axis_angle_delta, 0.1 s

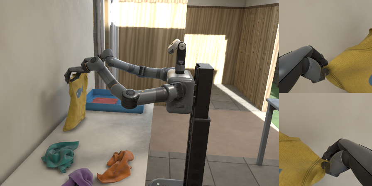R 761 -173 1195, 45 0 -89, 89 -1 45, 0, tips 18 45 120, 25 61 125, 6 60 125, -13 54 121. L 761 138 1188, 44 0 -90, -90 0 -44, 0, tips 17 -47 120, 25 -60 125, 6 -59 125, -13 -52 121. Base. Camera 187 1628 1605, 8 -95 -30, -100 -9 3

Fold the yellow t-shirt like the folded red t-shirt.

right position: -1.8 0.0 -1.8; rotation: 0.00 1.00 0.00 1.5; thumb: 0.3 2.3 -1.2; index: -0.2 -2.1 -0.8; middle: 0.0 -1.1 -0.5; ring: 0.0 0.0 0.0
left position: -1.9 0.0 -1.8; rotation: 0.02 1.00 -0.02 1.5; thumb: 0.5 -2.3 -1.2; index: -0.2 2.2 -0.9; middle: 0.0 1.1 -0.5; ring: 0.0 -0.1 0.0
base: 0.0 0.0 0.0
